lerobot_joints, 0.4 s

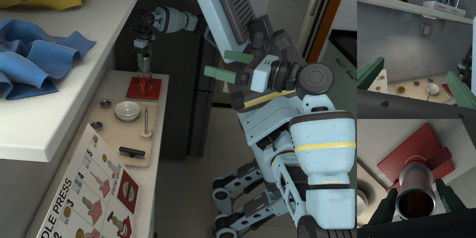R joints 135 58 -94 90 -81 100 58, 533 -378 155, 0 0 -100, -42 -91 0, 66. L joints 67 92 47 141 -72 67 43, 275 264 489, 89 -45 -7, -46 -89 -5, 110. Torso joints 383. Base. Camera 374 886 789, -2 -79 -61, -100 -3 7
{"right_j1.pos": 135.0, "right_j2.pos": 57.8, "right_j3.pos": -94.3, "right_j4.pos": 90.4, "right_j5.pos": -81.0, "right_j6.pos": 99.6, "right_j7.pos": 57.6, "right_grip.pos": 60, "left_j1.pos": 66.6, "left_j2.pos": 92.4, "left_j3.pos": 46.5, "left_j4.pos": 140.7, "left_j5.pos": -72.3, "left_j6.pos": 67.0, "left_j7.pos": 43.5, "left_grip.pos": 100, "t1.pos": 383.0, "forward.pos": 0.0, "left.pos": 0.0, "turn_left.pos": 0.0}

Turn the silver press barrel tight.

{"right_j1.pos": 132.7, "right_j2.pos": 57.7, "right_j3.pos": -91.7, "right_j4.pos": 90.5, "right_j5.pos": -82.3, "right_j6.pos": 100.5, "right_j7.pos": 8.0, "right_grip.pos": 60, "left_j1.pos": 66.5, "left_j2.pos": 92.0, "left_j3.pos": 46.4, "left_j4.pos": 141.1, "left_j5.pos": -72.6, "left_j6.pos": 67.2, "left_j7.pos": 43.6, "left_grip.pos": 100, "t1.pos": 385.4, "forward.pos": 0.0, "left.pos": -0.2, "turn_left.pos": 0.0}
